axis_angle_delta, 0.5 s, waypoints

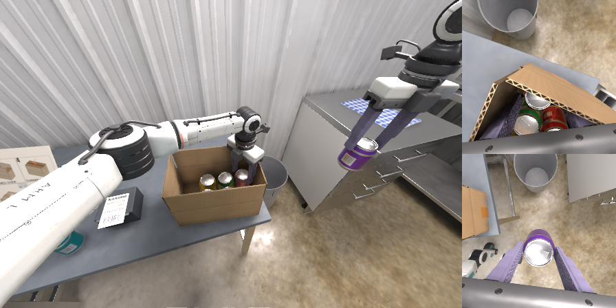R 460 -360 1083, 0 0 -100, 0 -100 0, 65. L 527 -46 859, 0 0 -100, -73 -68 0, 72. Base. Head 0 46. Camera 151 0 1363, 70 0 -72, 0 -100 0

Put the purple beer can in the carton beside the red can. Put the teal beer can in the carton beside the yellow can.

right position: -0.1 5.1 0.1; rotation: 0.00 0.00 1.00 10.1; gripper: 5.5
left position: -0.1 -0.1 5.7; rotation: 0.49 0.77 -0.41 0.1
base: 0.0 0.0 0.0
